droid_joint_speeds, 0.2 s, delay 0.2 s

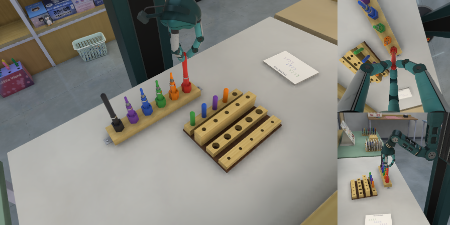R joints 11 -10 133 -30 -94 -139, 326 -101 171, 0 0 -100, -48 88 0, 12, tips 0 -14 153, 12 7 153, -13 7 153. Torso joints 817. Camera 746 -411 546, -56 31 -77, 59 80 -11

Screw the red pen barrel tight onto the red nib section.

[-0.05, 0.14, -0.15, -0.26, -0.42, 0.48, 0.86, 0.000, -0.031, -0.003, 0.025, 0.012, -0.001, -0.023, 0.014, -0.005, 0.000]
